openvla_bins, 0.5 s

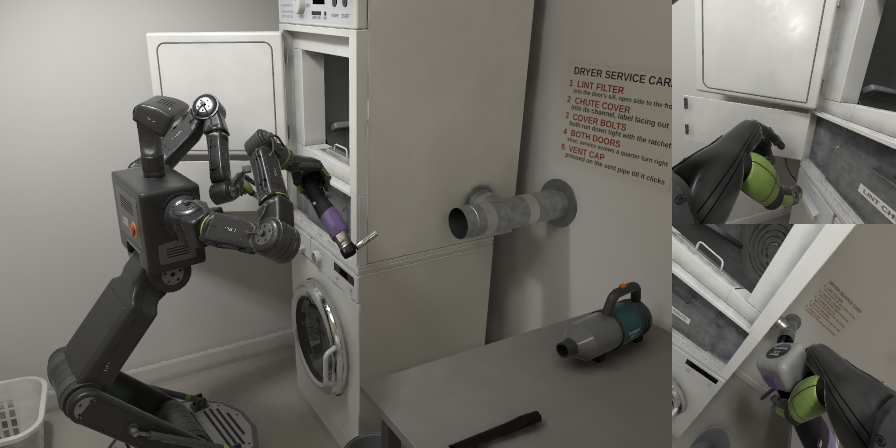R -61 -91 1663, 28 84 47, 82 -46 33, 14, tips 18 28 124, 21 60 125, 4 54 123, -12 63 121, -27 67 109. L -270 -117 2045, 60 30 74, 43 66 -62, 39, tips 15 -10 124, 15 -84 126, 6 -44 74, -10 -41 66, -22 -39 60. Base. Camera 914, -1 -93 -36

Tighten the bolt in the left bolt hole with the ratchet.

128 128 128 128 128 128 0 128 128 128 128 128 128 128 128 128 128 128 128 128 128 128 128 128 128 128 128 128 105 128 128 128 128 128 128 128 128 128 128 128 128 128 128 128 119 114 128
